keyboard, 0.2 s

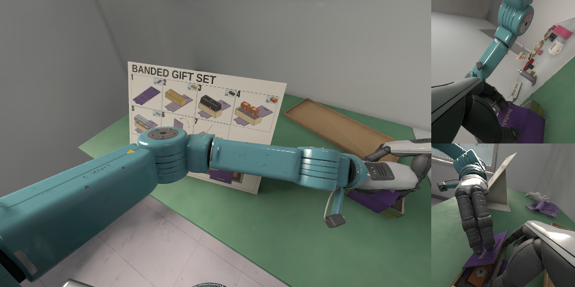R 409 366 207, -30 88 -36, -76 0 65, 55, tips 15 -1 125, 15 94 125, 7 44 74. L 376 342 174, 58 79 18, -81 57 11, 41, tips 15 -19 124, 21 -75 126, 4 -76 126. Base. Camera 415, 0 74 67, 100 0 0

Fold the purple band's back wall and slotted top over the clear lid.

L> a3 f11 s3 k5 q3 j1
